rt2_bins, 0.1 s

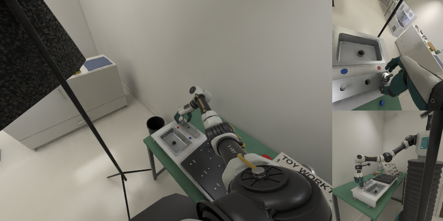R 507 -434 908, 0 0 -100, 48 88 0, 50, tips 15 14 124, 24 79 125, 7 79 125, -10 40 66, -21 39 59. Base. Head -30 44. Camera 64 -47 1568, 62 -36 -70, -50 -87 0

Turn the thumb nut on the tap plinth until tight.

0 128 128 128 128 128 128 121 128 128 128 128 128 128 128 128 128 128 128 128 128 128 128 128 128 128 128 128
